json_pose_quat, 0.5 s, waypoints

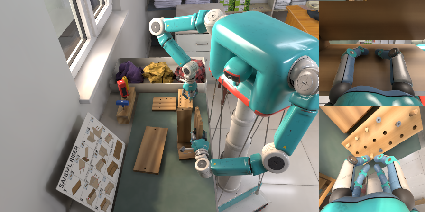R 157 -303 103, -1 0 -100, -93 36 1, 18, tips 0 -16 123, 15 0 123, 0 16 123, -15 0 123. L 288 -8 153, -42 -91 -1, 63 -30 72, 19, tips 0 19 122, 19 0 122, 0 -14 122, -13 0 122. Base. Camera 755 663 1090, -27 -68 -68, -90 43 -7
{"right": {"position": [0.157, -0.303, 0.103], "rotation": [0.003, 0.566, -0.824, -0.003], "gripper": 0.018, "thumb": [0.000, -0.016, 0.123], "index": [0.015, 0.000, 0.123], "middle": [0.000, 0.016, 0.123], "ring": [-0.015, 0.000, 0.123]}, "left": {"position": [0.288, -0.008, 0.153], "rotation": [0.580, 0.700, 0.119, -0.401], "gripper": 0.019, "thumb": [0.000, 0.019, 0.122], "index": [0.019, 0.000, 0.122], "middle": [0.000, -0.014, 0.122], "ring": [-0.013, 0.000, 0.122]}, "base": [0.000, 0.000, 0.000]}

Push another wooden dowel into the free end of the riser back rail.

{"right": {"position": [0.158, -0.302, 0.071]}, "left": {"rotation": [0.580, 0.700, 0.119, -0.400], "gripper": 0.004, "thumb": [0.002, -0.005, 0.107], "index": [-0.023, -0.004, 0.079], "middle": [0.007, 0.025, 0.086], "ring": [0.021, -0.006, 0.092]}}
